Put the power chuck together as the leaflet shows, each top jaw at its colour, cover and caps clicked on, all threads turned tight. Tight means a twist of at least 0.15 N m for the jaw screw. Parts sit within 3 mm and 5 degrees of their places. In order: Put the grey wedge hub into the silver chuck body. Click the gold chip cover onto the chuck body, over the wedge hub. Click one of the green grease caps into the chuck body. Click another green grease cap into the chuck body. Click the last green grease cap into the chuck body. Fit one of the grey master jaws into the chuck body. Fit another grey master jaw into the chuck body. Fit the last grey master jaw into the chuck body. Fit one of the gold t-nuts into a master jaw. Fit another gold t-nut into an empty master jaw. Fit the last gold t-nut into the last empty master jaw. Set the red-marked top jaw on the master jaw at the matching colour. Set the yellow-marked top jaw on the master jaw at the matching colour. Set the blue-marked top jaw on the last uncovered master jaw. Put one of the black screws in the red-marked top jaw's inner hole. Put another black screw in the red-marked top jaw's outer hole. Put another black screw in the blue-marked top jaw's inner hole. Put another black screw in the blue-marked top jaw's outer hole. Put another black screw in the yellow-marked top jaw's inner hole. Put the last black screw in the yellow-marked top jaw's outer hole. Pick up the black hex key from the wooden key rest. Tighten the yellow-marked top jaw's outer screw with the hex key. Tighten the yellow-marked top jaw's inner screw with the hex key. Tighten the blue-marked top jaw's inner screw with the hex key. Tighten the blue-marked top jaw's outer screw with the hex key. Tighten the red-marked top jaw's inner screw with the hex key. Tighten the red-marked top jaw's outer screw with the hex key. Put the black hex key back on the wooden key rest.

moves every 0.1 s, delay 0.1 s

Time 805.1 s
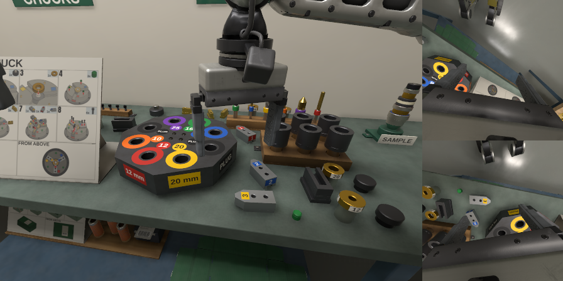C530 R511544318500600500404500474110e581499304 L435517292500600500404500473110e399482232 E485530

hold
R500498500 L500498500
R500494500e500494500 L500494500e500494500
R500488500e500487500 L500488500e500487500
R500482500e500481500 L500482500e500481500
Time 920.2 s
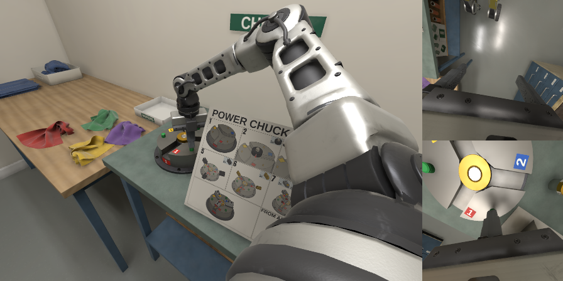C535 R483603385500600500596500527000e534514346 L410515238500600500440500420110e417480169 E447536

R500510500
R500513500
R500515500
R501516500
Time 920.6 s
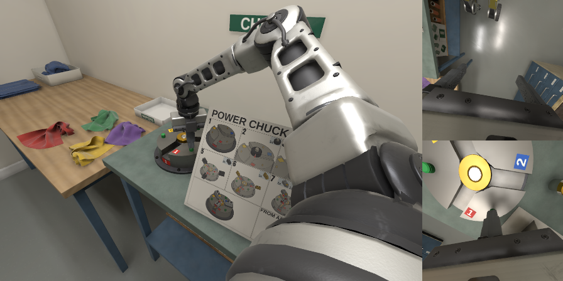C535 R482603385500600501596500527000e533514347 L410515238500600500440500420110e417480170 E447536

hold
hold
R500510500
R500506500
R500501500
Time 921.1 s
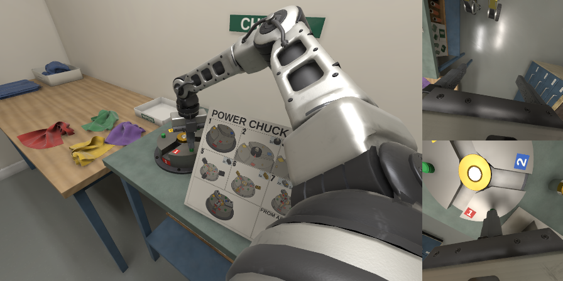C535 R483603385500600500596500527000e533514347 L410515238500600500440500420110e417480170 E447536

R500498500
R500497500
hold
hold
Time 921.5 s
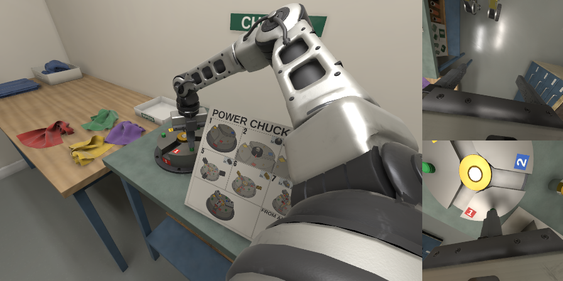C535 R483602384500600500596500527000e534513346 L410515238500600500440500420110e417480169 E447536

hold
R499500500500500500526
hold
hold
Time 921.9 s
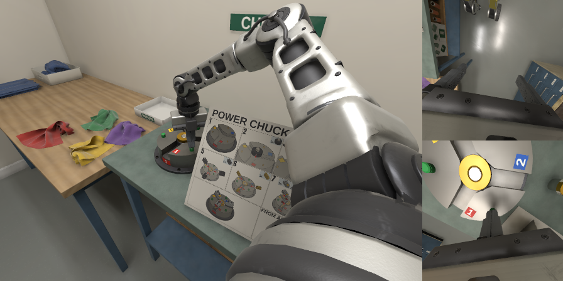C535 R483602384500600500596500527016e534513346 L410515238500600500440500420110e417480169 E447536

hold
R500501500
R500504500
R500507500
R501508501
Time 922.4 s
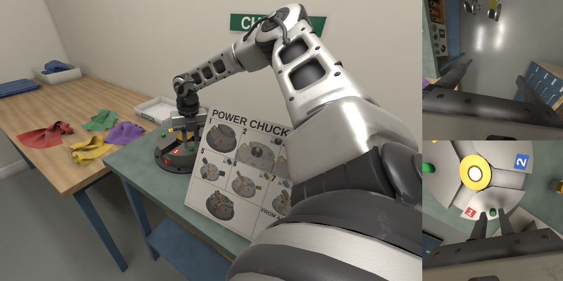C535 R483603384500600500596500527026e533513346 L410515238500600500440500420110e417480169 E447536

R501508501
hold
hold
hold
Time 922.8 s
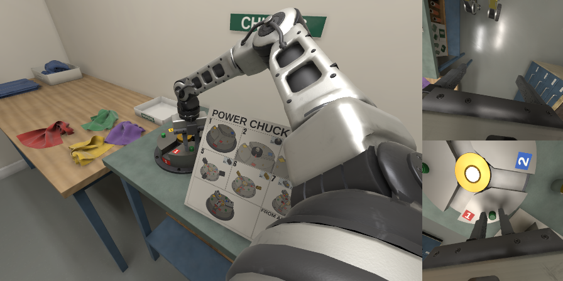C535 R483606385500600500596500527026e533515346 L410515238500600500440500420110e417480169 E447536

R500500500500500500474
hold
hold
hold
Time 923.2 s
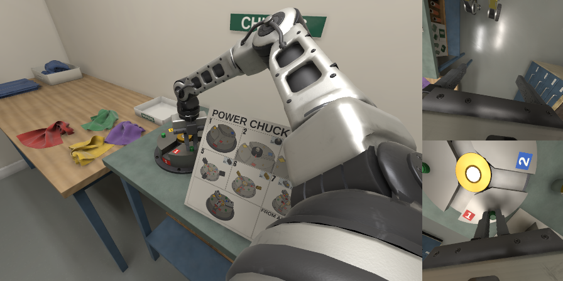C535 R483606385500600500596500527015e532515346 L410515238500600500440500420110e417480169 E447536

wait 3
R500499500
hold
R500498500
hold
hold
R500499500500500500511
R500500500
hold
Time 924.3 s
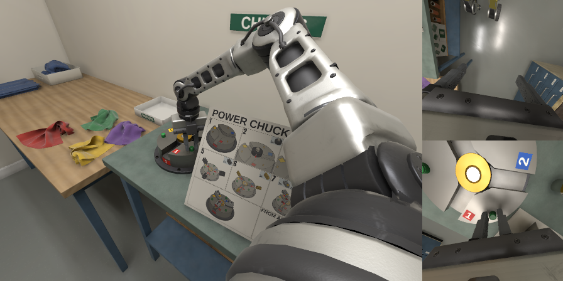C535 R483605385500600500596500527026e532515346 L410515238500600500440500420110e417480169 E447536

hold
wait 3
R501490500
R501477499
R502461497
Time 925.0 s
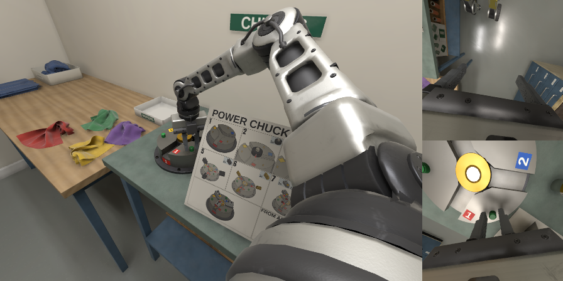C535 R483604385500600500596500527026e533514346 L410515238500600500440500420110e417480169 E447536

R504450495500500500503e519480492
R506442493e521478490
R507439491e520479489
R508438491500501499500e517480488
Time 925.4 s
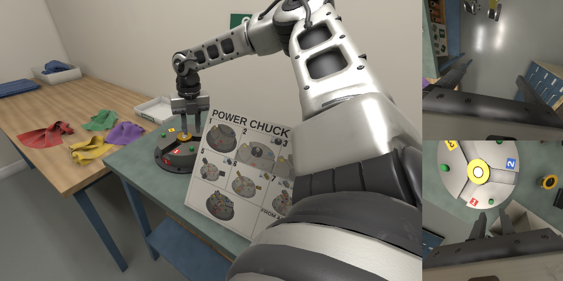C535 R485584383500600500596500527029e540506343 L410515238500600500440500420110e417480169 E447536

R509438491500501499504
R513441489499501500500
R519448485499502500509
R534467479500503500500
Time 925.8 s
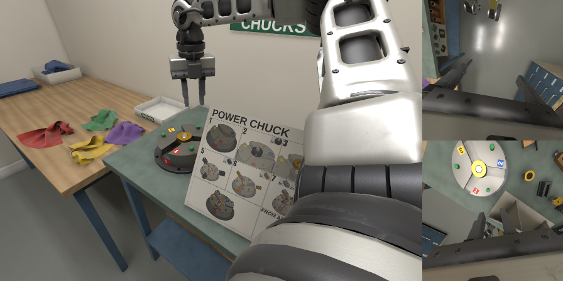C535 R489557379500600500597500525033e548497337 L410515238500600500440500420110e417480169 E447536

R546486475500503499511
R545498479499503500500e548529493
R538501488499503500500e538537498
R535502493500503499500e530540499
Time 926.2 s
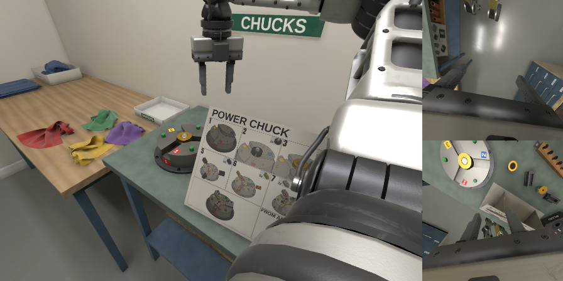C535 R505548370500600500598500521053e567502333 L410515238500600500440500420110e417480169 E447536

R534501495500503499511e523536498
R533501499e519522493
R533501503500502499500e518500485
R533501505500503499500e519481476
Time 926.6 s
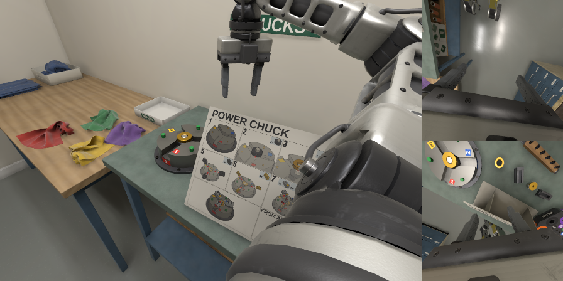C535 R522549368500600500598500517064e580516329 L410515238500600500440500420110e417480169 E447536

R534508507500503500500e516475474
R536523512500503500500e514485478
R533539515e511497486
R525552514500502500500
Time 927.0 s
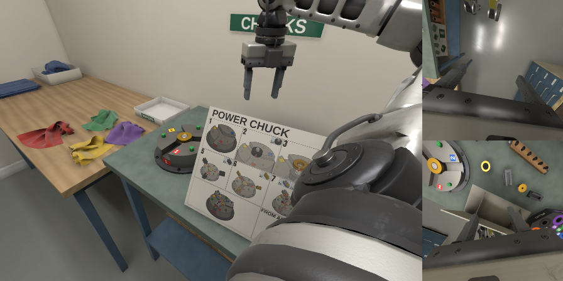C535 R535553371500600500599500513064e585509321 L410515238500600500440500420110e417480169 E447536

R519558512
R517560512500501499500
R516560514500501499500
R516560515500502500500
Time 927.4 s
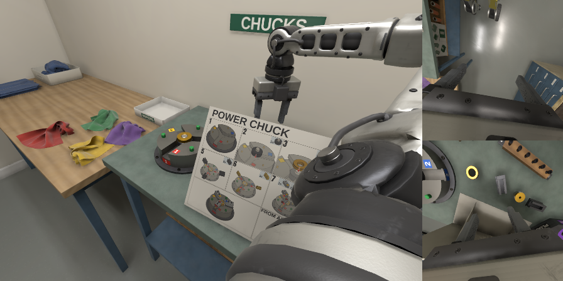C535 R545580378500600500599500511064e587513322 L410515238500600500440500420110e417480169 E447536

R516557515
R515552514501501500500
R512543512
R509530509
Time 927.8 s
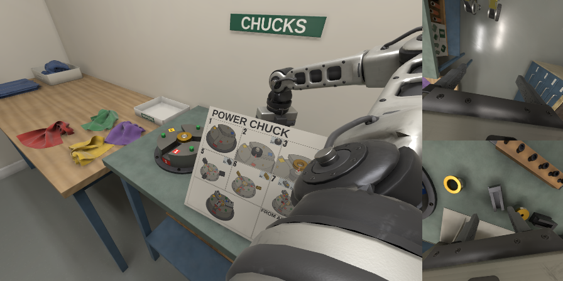C535 R552604384500600500600500509064e583520327 L410515238500600500440500420110e417480169 E447536

R505517505
R502506502500501499500
R500501500
hold
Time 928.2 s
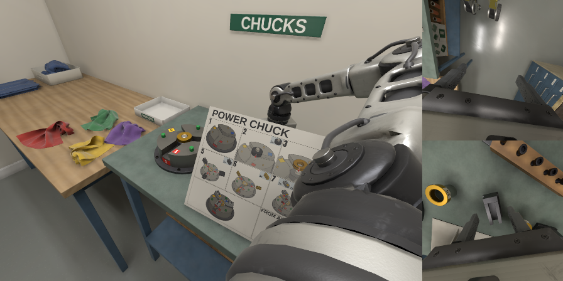C535 R553610386500600500600500509064e582522329 L410515238500600500440500420110e417480169 E447536

hold
hold
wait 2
R500507500500500501488
R501513500
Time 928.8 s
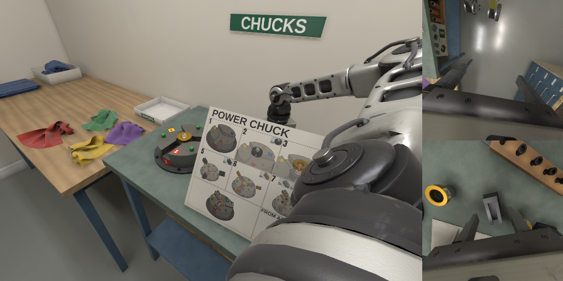C535 R553610386501600500600499508064e582522329 L410515238500600500440500420110e417480169 E447536

R501516500500500500500
R500514500
R500509499
hold
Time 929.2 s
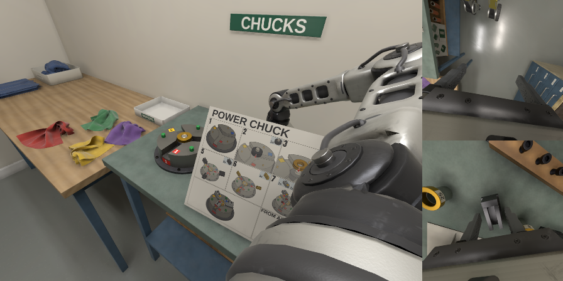C535 R554616386500600500600500508052e581524330 L410515238500600500440500420110e417480169 E447536

hold
R500499500500500500460
R500499500500500500460
R500500500500500500460
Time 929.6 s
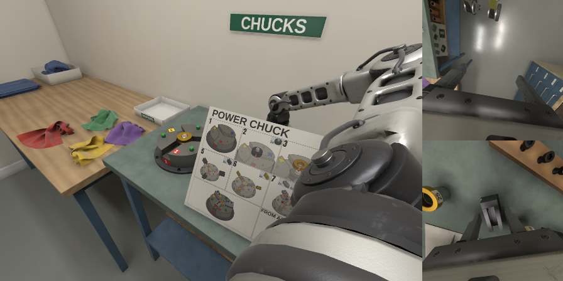C535 R554617386500600500600500508050e581525330 L410515238500600500440500420110e417480169 E447536

R500500500500500500490
R500500500500500500490
R500500500500500500490
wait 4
R500491500
R499481499500501500500
R493469493501504500500
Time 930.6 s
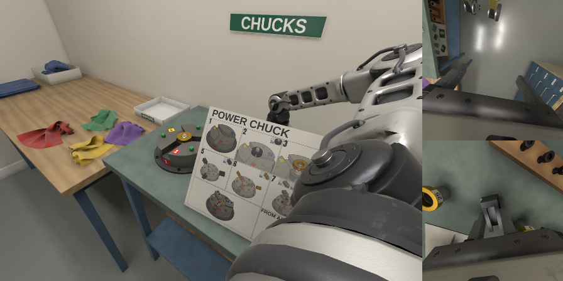C535 R554616385500600499600500508032e581524330 L410515238500600500440500420110e417480169 E447536

R487461483500508500500e511482485
R485458479500510500500
R485461480500510500500
R488470484500508500500
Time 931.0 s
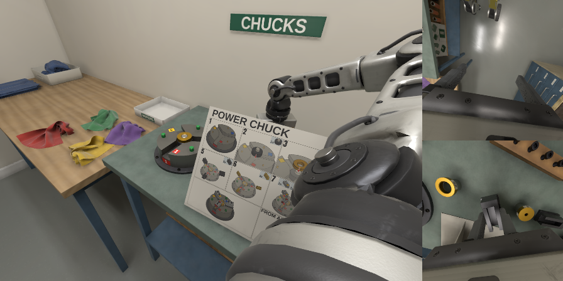C535 R549601380500600500600500499032e585517325 L410515238500600500440500420110e417480169 E447536

R492479489500505501500
R496489495
hold
R500498500
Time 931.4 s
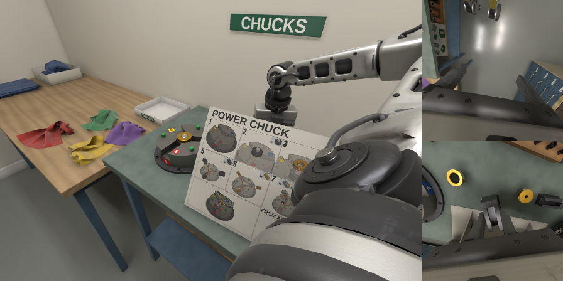C535 R546593375500600500600500490032e587513321 L410515238500600500440500420110e417480169 E447536

hold
B501500501
B509500505
B524500512
B540501519
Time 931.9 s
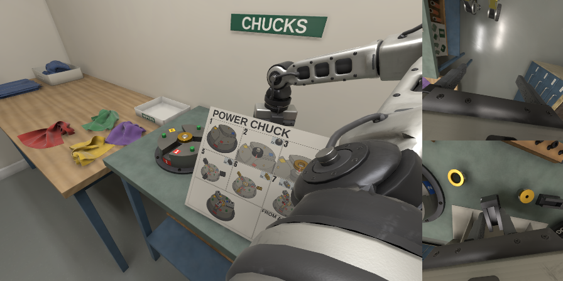C535 R546593375499600500600501490032e586513321 L410515238500600500440500420110e417480169 E447536

B548501523
R497499501500500499500 B548501523
R500498499 B540501519
R502497498 B525500512
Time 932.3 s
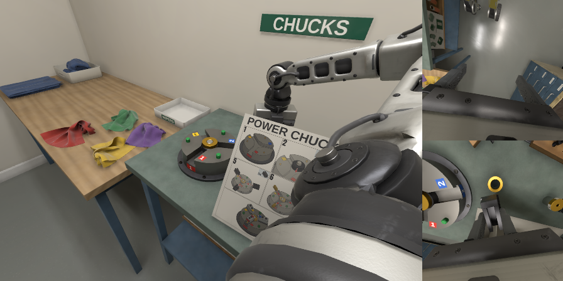C535 R546593375500600500600500490032e587513321 L410516238500600500440500420110e418480169 E447536

B511500504
B512500496
B526500489
B542499484
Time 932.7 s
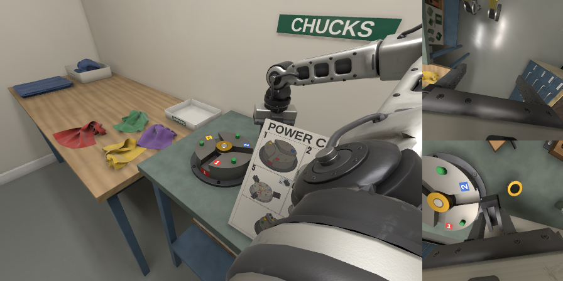C535 R546593375500600500600500490032e586513322 L410515238500600500440500420110e416480170 E447536

B550499483
B548499484
B537500487
B520500493
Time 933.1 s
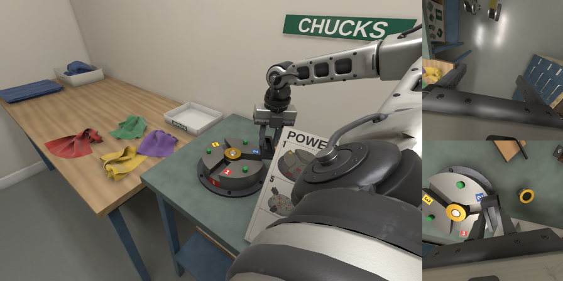C535 R546593375500600500600500490032e587513321 L410516238500600500440500420110e418480169 E447536

hold
hold
hold
hold
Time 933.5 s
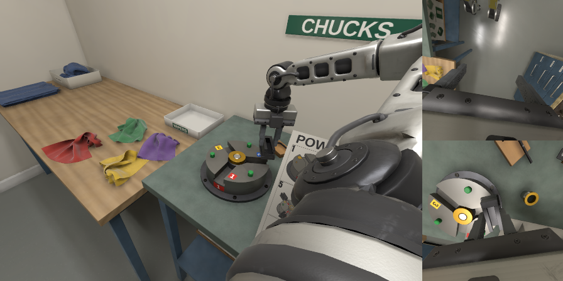C535 R546593375500600500600500490032e587513321 L410515238500600500440500420110e417480169 E447536

hold
hold
hold
hold
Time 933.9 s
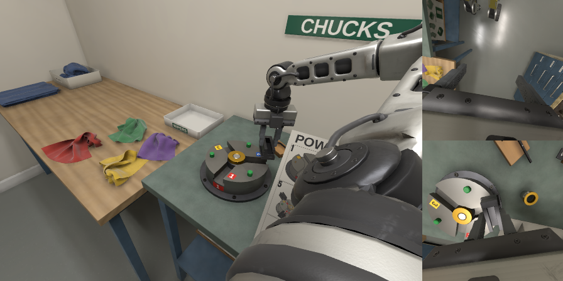C535 R546593375500600500600500490032e587513321 L410515238500600500440500420110e417480169 E447536

R500496499
R500488497
R500476493500501500500
R500461489500502500500
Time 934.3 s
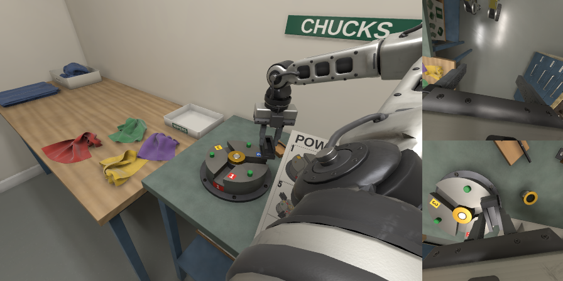C535 R546591374500600500600500490032e587512320 L410515238500600500440500420110e417480169 E447536

R500449486500502500500
R501441484500502500500
R501438482500502500500
R501437482500502500500
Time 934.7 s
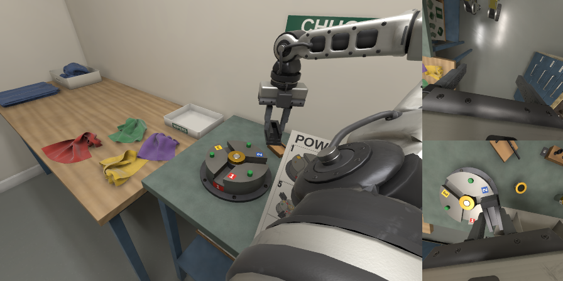C535 R546572369500600500599500488032e590505313 L410515238500600500440500420110e417480169 E447536

R500438481500503500500e503487482
R499445475500504500500
R496455467500505501500
R489473455500508501500
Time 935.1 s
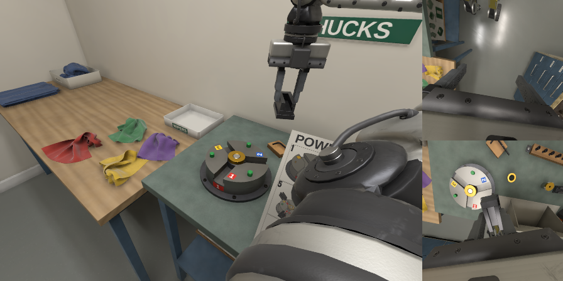C535 R546547360501600500599499483032e591498304 L410515238500600500440500420110e417480169 E447536

R479490447500512500500e509499477
R468498448500515500500e506505492
R460503456499515500500e499502507
R460520472499513500500e492498517
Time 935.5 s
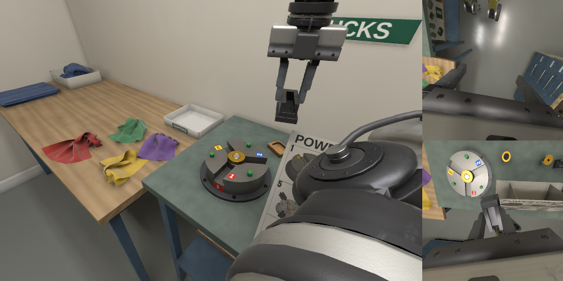C535 R538541340500600501595500468032e594497295 L410515238500600500440500420110e417480169 E447536

R463539487499510501500
R468551498499508501500
R472556503500506501500
R472557505500505501500e476502539
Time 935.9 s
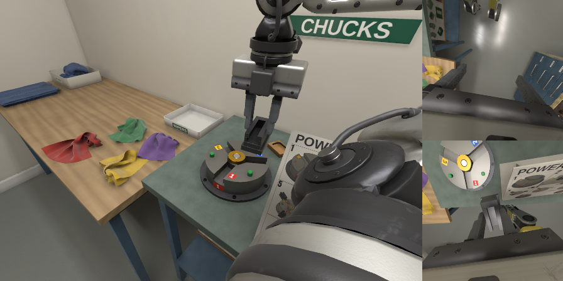C535 R523555332501600500588500453032e589496304 L410515238500600500440500420110e417480169 E447536

R471556506500505500500e471508546
R470555509499506500500
R470552512499506501500
R474542512500505501500
